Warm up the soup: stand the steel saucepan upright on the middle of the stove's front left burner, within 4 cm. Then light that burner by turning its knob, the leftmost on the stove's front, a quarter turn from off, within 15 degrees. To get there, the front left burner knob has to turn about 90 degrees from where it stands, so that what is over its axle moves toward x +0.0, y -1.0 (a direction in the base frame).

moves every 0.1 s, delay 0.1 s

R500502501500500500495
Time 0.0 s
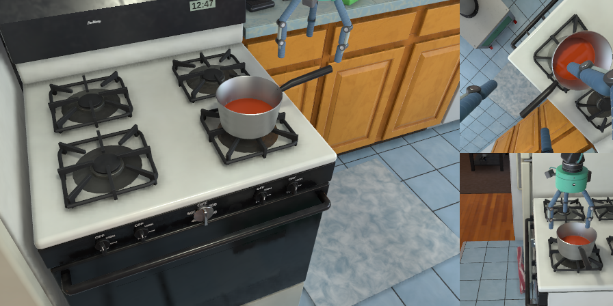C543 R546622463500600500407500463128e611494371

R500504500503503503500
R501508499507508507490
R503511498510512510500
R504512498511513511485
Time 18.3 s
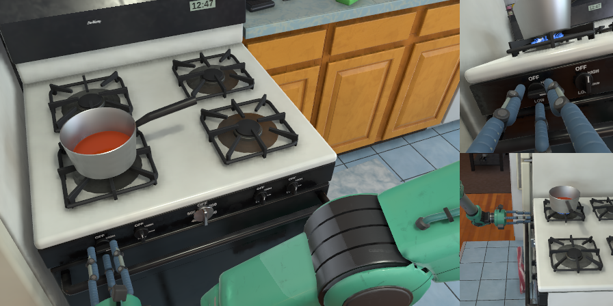C543 R432703378463500593580450532044e538604317

R515501460500500500520
R515501460
R513502466500500500513
R510501474
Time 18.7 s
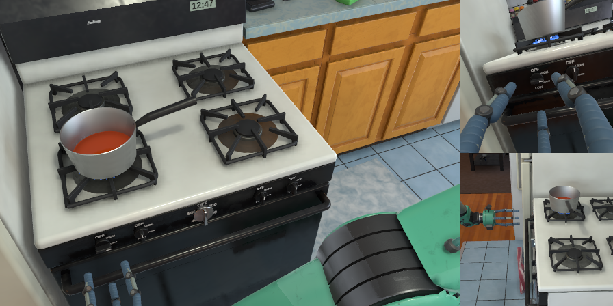C543 R438703362462500593580450533076e540601308

R507502484
hold
R500501499
hold
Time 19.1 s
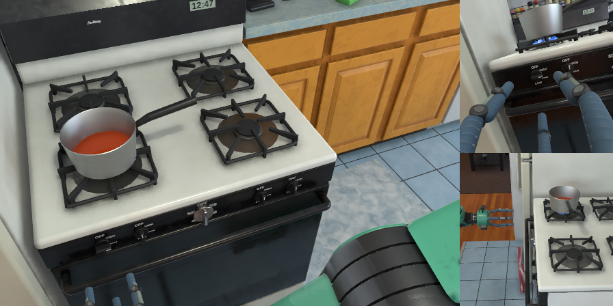C543 R440703356462500593580450533080e542600303

hold
hold
hold
hold
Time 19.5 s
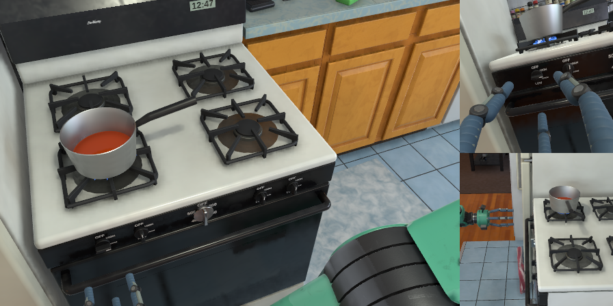C543 R440703356463500593580450532080e542600303

hold
hold
hold
hold
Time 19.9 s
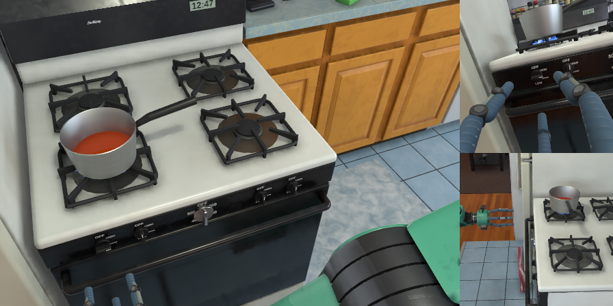C543 R440703356463500593580450532080e542600303

done
